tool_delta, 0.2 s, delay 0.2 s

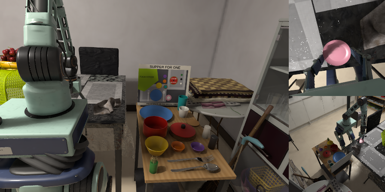R -364 474 804, 0 100 -1, 98 0 20, 102. Base. Camera 1248, 2 41 91, 100 -6 0

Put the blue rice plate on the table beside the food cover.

R500500502500500500518 B500500500
